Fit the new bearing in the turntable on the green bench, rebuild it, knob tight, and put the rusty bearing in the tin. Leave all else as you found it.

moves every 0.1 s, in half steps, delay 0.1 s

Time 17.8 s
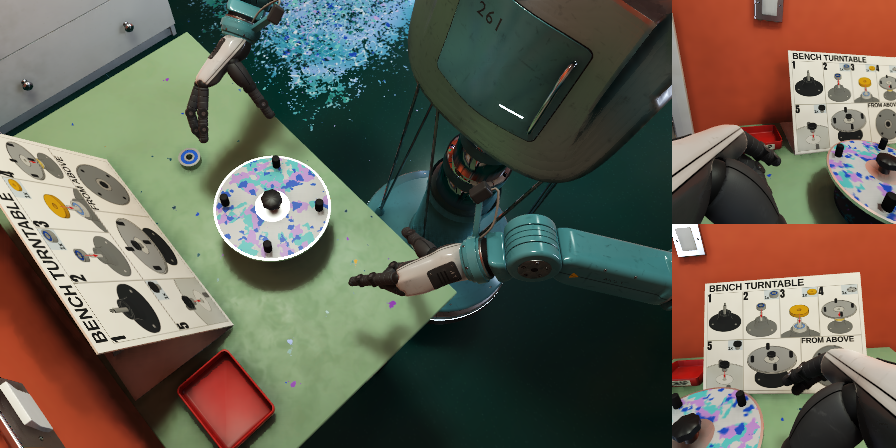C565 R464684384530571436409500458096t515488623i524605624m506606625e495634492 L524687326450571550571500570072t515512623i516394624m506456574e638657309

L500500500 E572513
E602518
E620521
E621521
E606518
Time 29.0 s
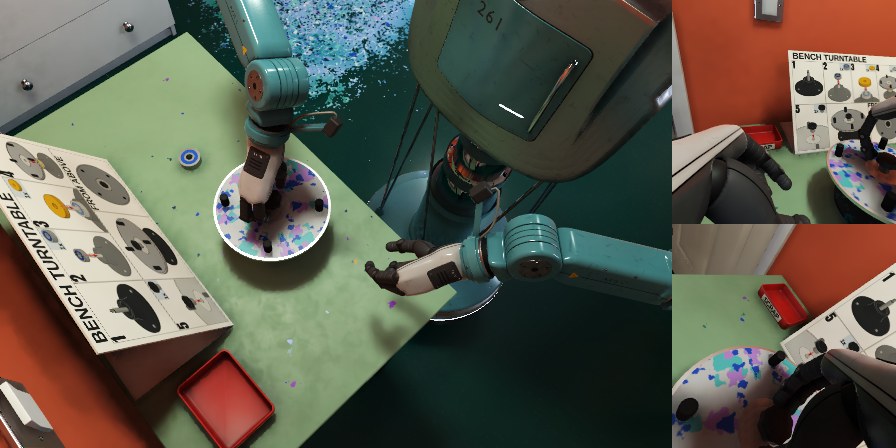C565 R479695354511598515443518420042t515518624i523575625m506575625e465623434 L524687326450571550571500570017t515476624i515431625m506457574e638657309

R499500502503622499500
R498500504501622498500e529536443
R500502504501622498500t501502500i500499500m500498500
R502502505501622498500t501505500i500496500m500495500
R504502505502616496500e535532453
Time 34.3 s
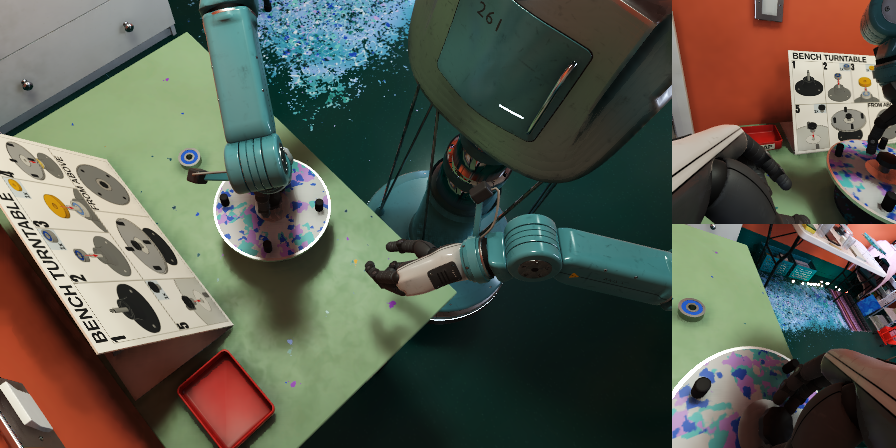C565 R479694354493598480533521592043t515518625i524575625m506576625e472614403 L524687326450571550571500570017t515476624i515431625m506457574e638658309

R503500499501620498500e485512535
R501500498500620500500
R502500496500620500500
R502502496500622500500e478502561
R500500496500622500500
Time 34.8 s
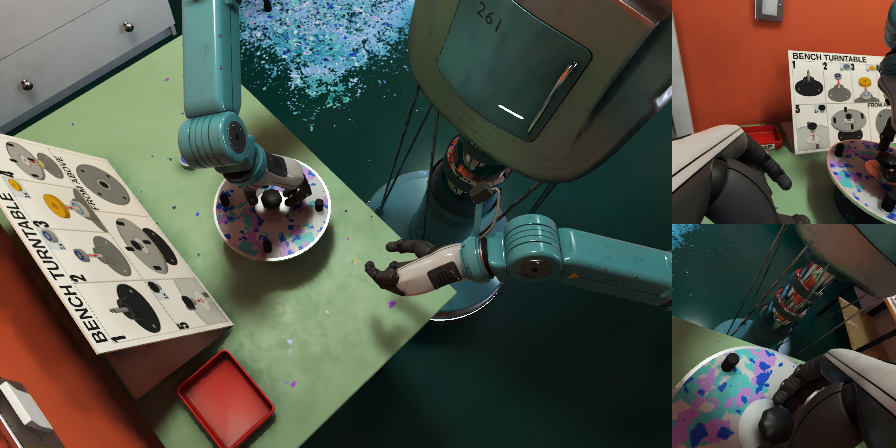C565 R480694354479598498597521512043t515518625i524575625m506576625e468618413 L524687326450571550571500570017t515476624i515431625m506457574e638658309

R497498496500620500500
R497500496498618499500e483488561
R499500497497608501500
R498500499498598499500
R498500499500594500500
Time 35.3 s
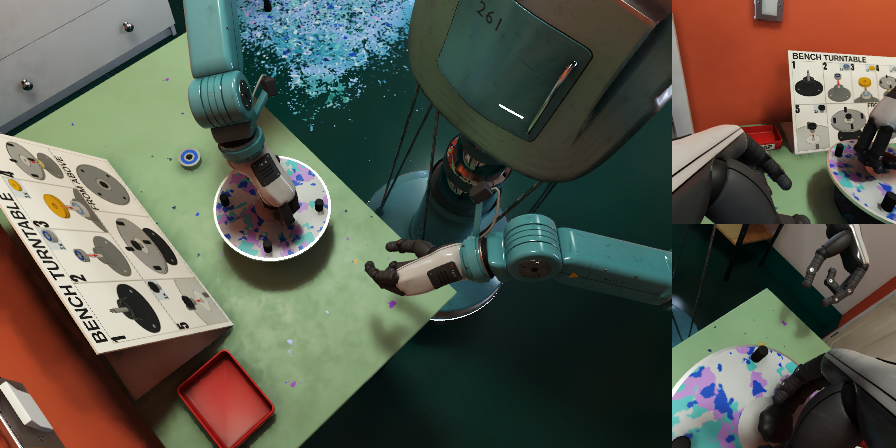C565 R479694354487598517558521422043t515518625i524575625m506576625e464615428 L524687326450571550571500570017t515476624i515431625m506457574e638657309

R498500499500594500500
R498500499498594499500
R497500501500598500500
R496500500500606500500
R497500501500612500500
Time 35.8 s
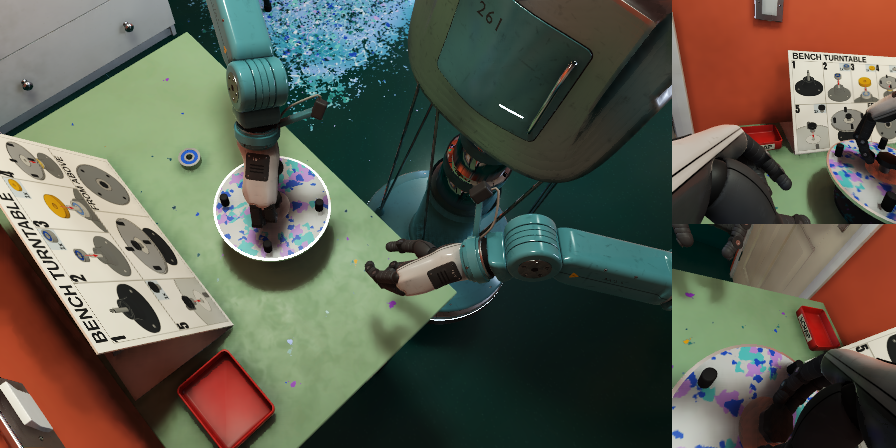C565 R479694354505598521477522405043t515518625i524575625m506576625e463617433 L524687326450571550571500570017t515476624i515431625m506457574e638657309

R497500501499618502500
R497500501499622502500e518536462
R499500502500622500500
R498500504502622501500
R500502504502622501500t500501500m500499500e528536445
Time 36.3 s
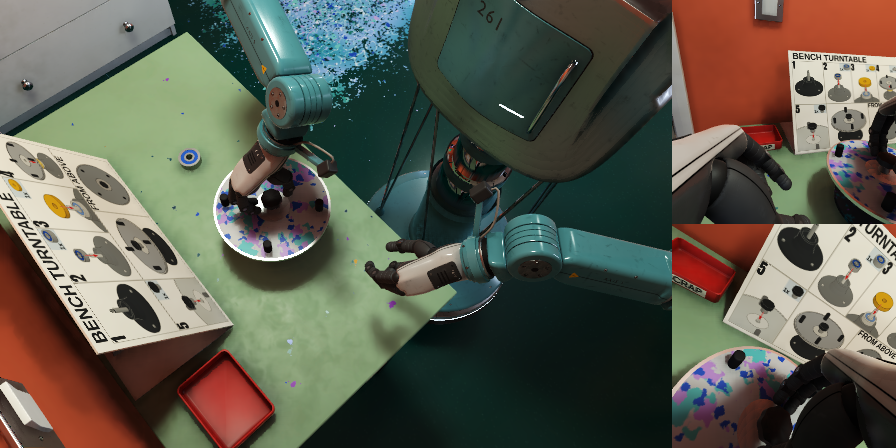C565 R479694354521598504405521476043t515518625i524575625m506576625e467626427 L524687326450571550571500570017t515476624i515431625m506457574e638657309

R502502505502622501500t500506500i500495500m500495500
R504502505503620499500
R504500505503590499500t500505500i500495500m500495500
R504500502502542501500t500502500i500495500m500495500
R500500500502510501500t500499500i500495500m500495500
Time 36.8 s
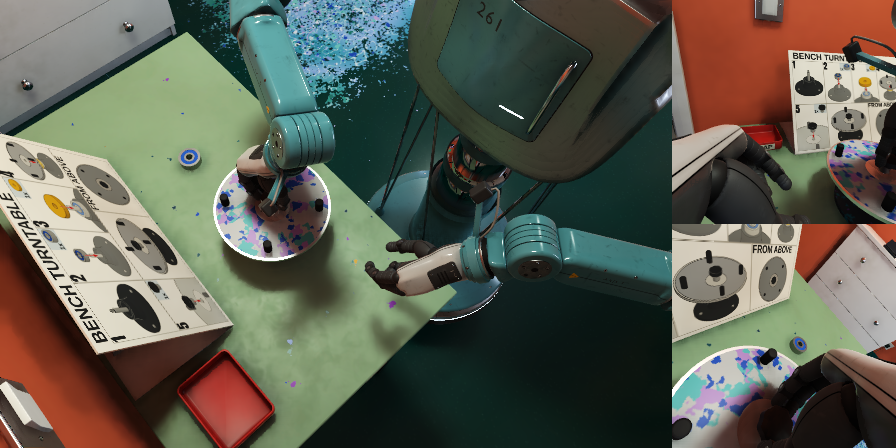C565 R479694354516598486426521563032t515523625i524570625m506570625e475636415 L524687325450571550571500570017t515476624i515431625m506457574e638658309

Ri500501500m500495500
Rt501507499i500499500m500498499
Rt502516497i499496499m500496498
Rt502517496i499493498m500495497
Rt502512497i499495499m500495498
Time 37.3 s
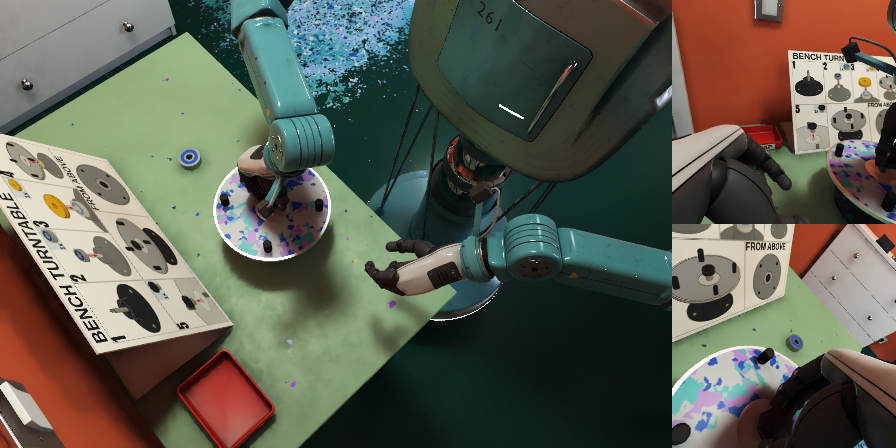C565 R479694354516598487426521564029t514524624i524568625m506568625e476636414 L524687326450571550571500570017t515476624i515431625m506457574e638658309

R498500499500490500500t502513497i499494499m500494498
R498500499498446499500e481478519
R497500496498404499500i499494498
R497500496500382500500t501515496i499493498m500493497
R498500495500378500500t501517496i499492498e466462550
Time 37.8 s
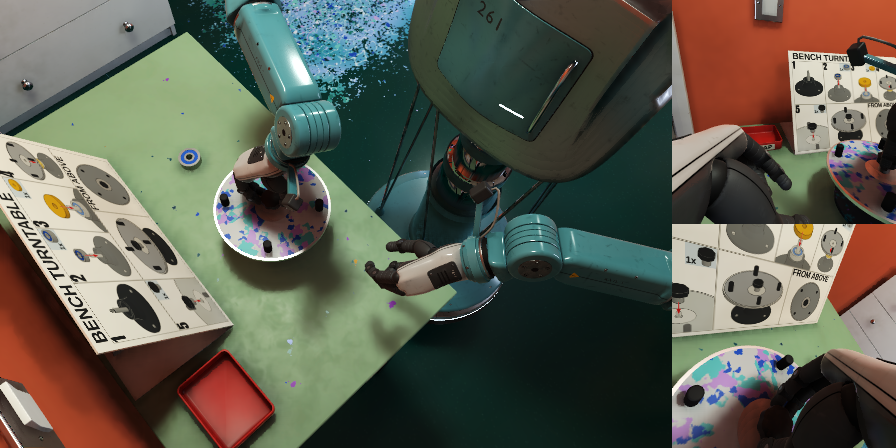C565 R479694354520598495405521524028t515525624i523568625m507568625e473632418 L524687326450571550571500570017t515476624i515431625m506457574e638657309

R500500496500380500500t501518495m499492497
R502500496499380497500t501519495i499491498
R502500496499380497500e479462548
R504500497501380498500
R505500498500382500500
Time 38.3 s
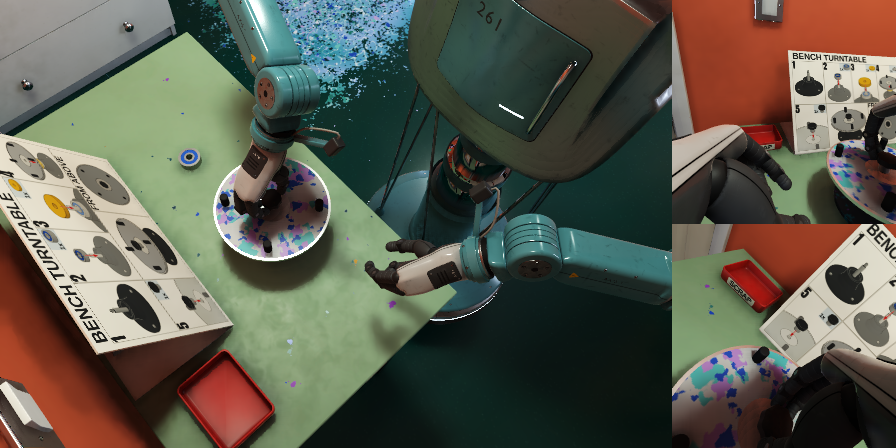C565 R479694354513598516437521426028t515525624i523568625m506567625e465623431 L524687326450571550571500570017t515476624i515431625m506457574e638657309

R504500500499384497500e487456507
R504500500499394497500
R504500502500402500500
R504500502500406500500
R504500502500406500500
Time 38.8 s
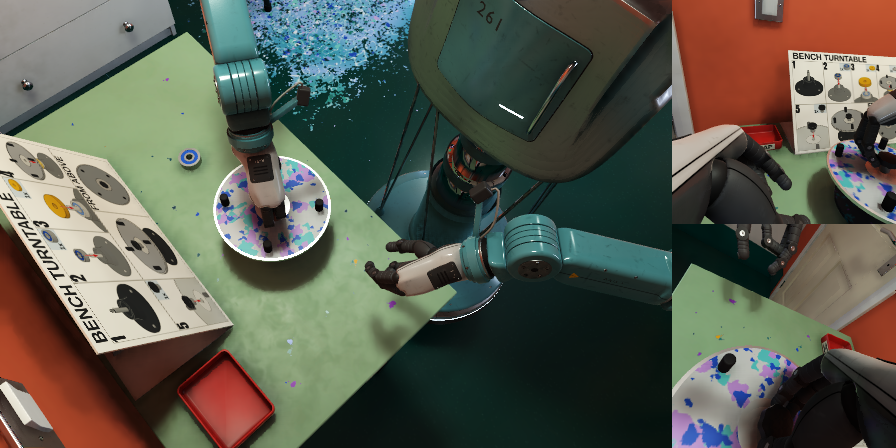C565 R479694354494598520527521406027t515526624i523568625m505568625e463614432 L524687325450571550571500570017t515476624i515431625m506457574e638657309

R504500502500406500500t500518495
R503500504502398501500
R502500505502386501500e513510446
R502500505500378500500
R500500504500378500500
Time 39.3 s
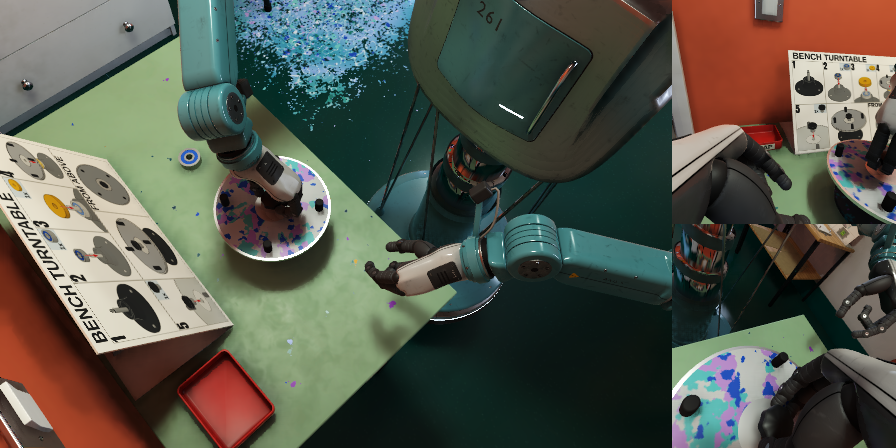C565 R480694354481598507592521466027t514526624i523568625m505568625e465616423 L524687325450571550571500570017t515476624i515431625m506457574e638657309

R500500504502378501500e523498433
R499500506501378503500
R497500505499378502500
R497500505500380500500e518488458
R496500503502380501500
